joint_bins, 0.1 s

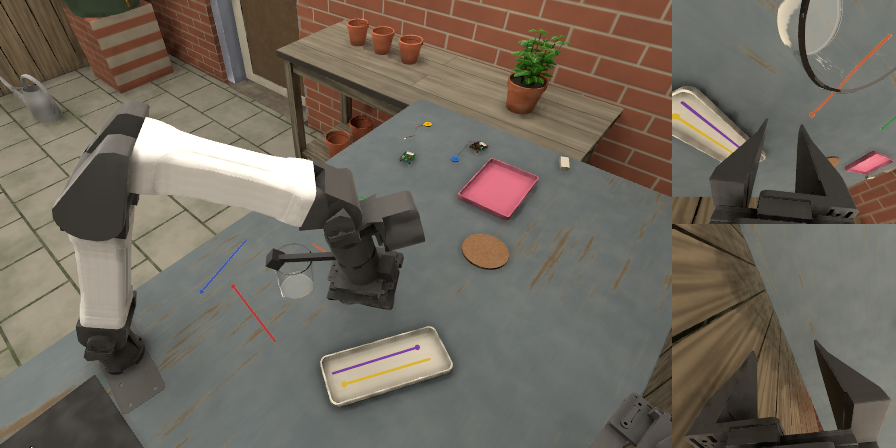R joints 0 26 73 82 90 1, 398 -296 940, -1 1 -100, 1 100 1, 75. L joints 33 21 93 51 97 -25, 405 126 881, 27 -3 -96, 81 55 21, 40. Camera 155 -178 1452, 42 55 -72, 78 -63 -3

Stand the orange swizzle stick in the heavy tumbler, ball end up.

128 128 128 128 128 128 255 124 136 117 139 130 115 136
